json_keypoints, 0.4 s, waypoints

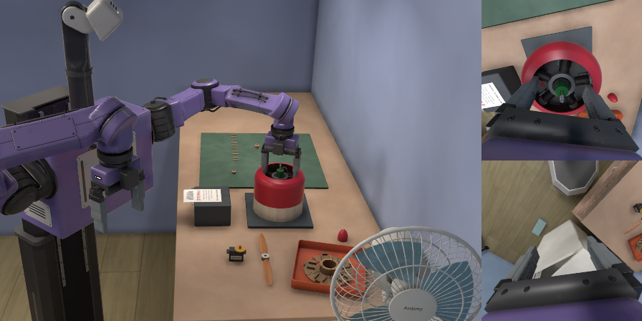R 375 -199 1137, 0 0 -100, 0 100 0, 94. L 356 482 944, 1 0 -100, 95 30 1, 86. Base. Camera 1164 -920 1803, -50 74 -45, 82 58 3
{"right": {"points": [374.8, -198.7, 1257.4, 375.0, -255.7, 1137.4, 374.8, -141.7, 1137.4]}, "left": {"points": [354.3, 481.6, 1064.3, 406.3, 497.7, 944.9, 304.8, 466.1, 943.8]}, "base": [0.0, 0.0, 0.000]}

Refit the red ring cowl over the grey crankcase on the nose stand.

{"right": {"points": [374.4, -199.3, 1257.5, 374.7, -256.2, 1137.4, 374.5, -142.2, 1137.5]}, "left": {"points": [355.4, 482.3, 1065.2, 401.2, 497.0, 945.2, 309.2, 468.4, 945.3]}, "base": [-0.3, 0.0, 0.000]}
